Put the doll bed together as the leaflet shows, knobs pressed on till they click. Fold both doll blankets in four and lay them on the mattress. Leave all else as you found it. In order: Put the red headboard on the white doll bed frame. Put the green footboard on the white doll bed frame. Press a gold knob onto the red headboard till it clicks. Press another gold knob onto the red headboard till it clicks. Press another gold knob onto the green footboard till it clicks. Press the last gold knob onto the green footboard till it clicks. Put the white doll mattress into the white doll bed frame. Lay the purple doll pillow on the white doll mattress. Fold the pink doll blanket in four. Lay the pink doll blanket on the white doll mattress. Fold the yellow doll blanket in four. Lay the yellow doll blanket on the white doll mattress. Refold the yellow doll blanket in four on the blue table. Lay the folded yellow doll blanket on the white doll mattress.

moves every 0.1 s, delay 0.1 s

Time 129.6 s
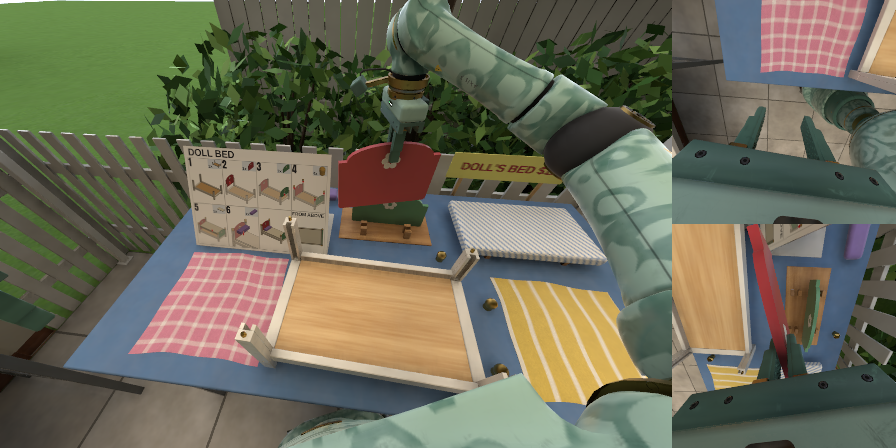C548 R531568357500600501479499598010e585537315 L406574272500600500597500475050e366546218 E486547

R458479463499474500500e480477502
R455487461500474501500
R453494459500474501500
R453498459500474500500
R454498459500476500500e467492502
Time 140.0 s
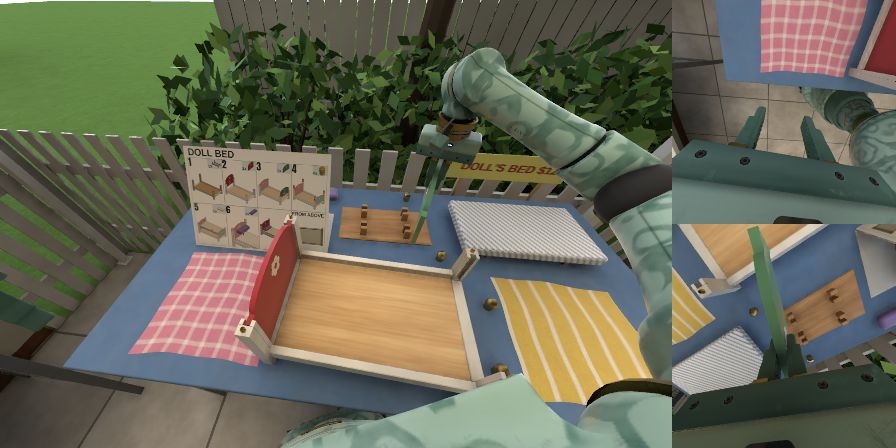C548 R560585354500600501406500535010e606552304 L406574272500600500597500475050e367546218 E486547

R507497488499483500500
R502499495499494500500
R500499500
hold
hold
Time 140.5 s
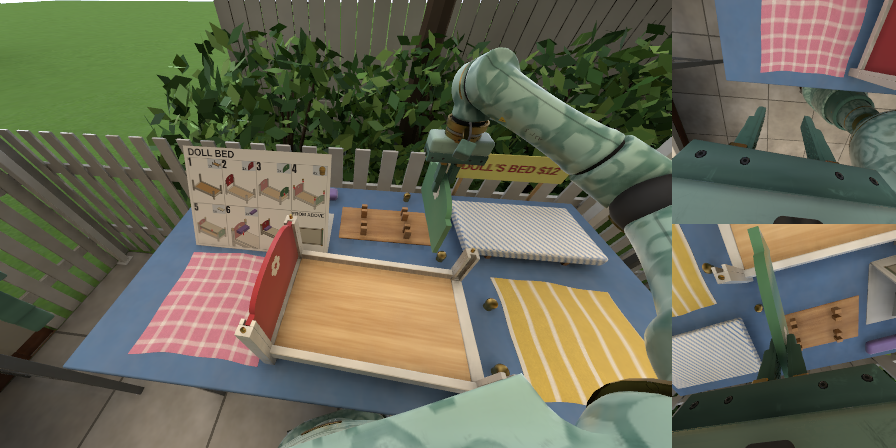C548 R562585350500600500401500514010e610552301 L406574272500600500597500475050e367546218 E486547

B493503500
B480509499
B468514498
B461517498
B458518498
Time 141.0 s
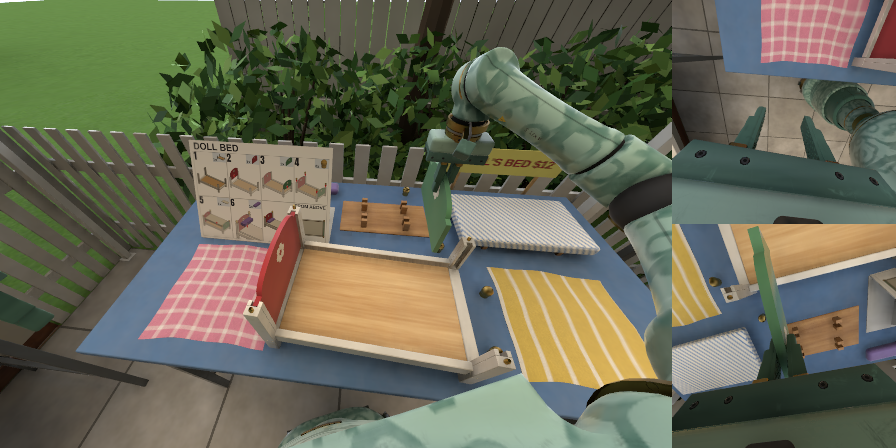C548 R562585350500600500401500514010e610552300 L406574272500600499597500475050e367546217 E486547

B461517498
B469514499
B480509500
hold
hold
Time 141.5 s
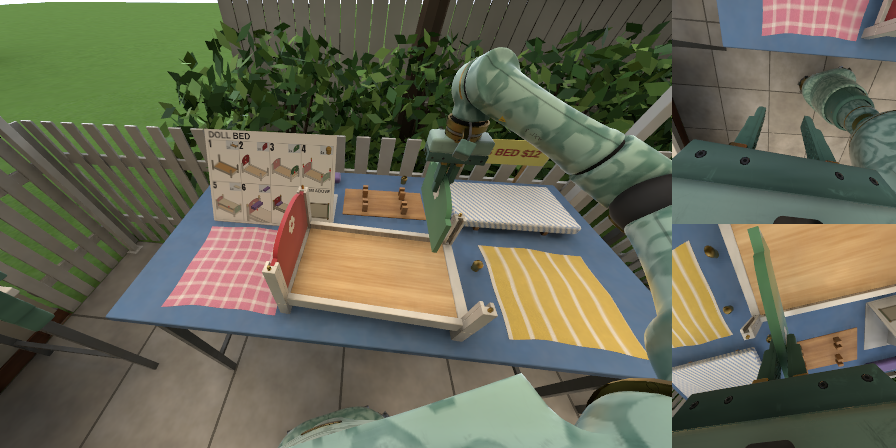C547 R562584350500600500401500514010e610553302 L406574272500600500597500475050e367546219 E486547

hold
hold
hold
hold
hold
